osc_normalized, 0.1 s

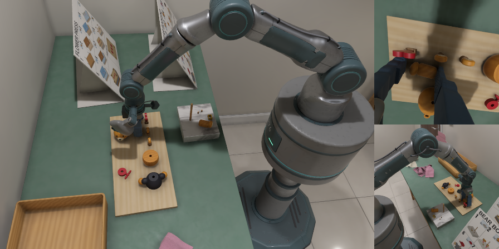R 673 -21 25, -1 0 -100, 1 100 0, 64. Base. Camera 585 723 970, -8 -63 -77, -100 6 5

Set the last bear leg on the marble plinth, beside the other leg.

[0.000, 0.002, 0.002, 0.000, 0.000, 0.000, 0.46, 0.000, 0.000, 0.000]
